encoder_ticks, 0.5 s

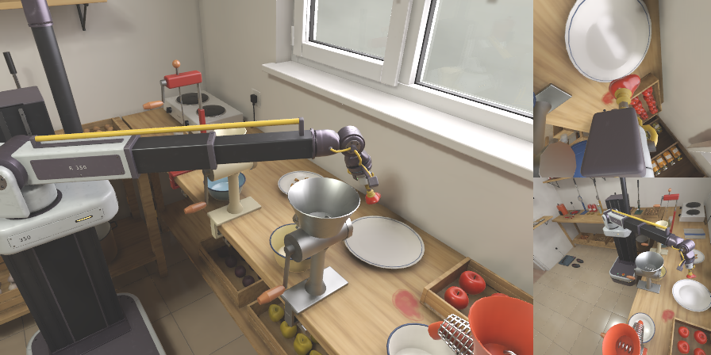R joints -57 93 190 240 0 -69 -112, 595 827 1053, 23 35 -91, 15 91 39, 0. Torso joints 674. Camera 1165 73 1669, -70 48 -53, 56 83 -1
1403,3111,190,240,2045,1268,776,0,674

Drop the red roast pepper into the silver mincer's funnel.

1432,3185,158,206,2048,1342,773,0,674
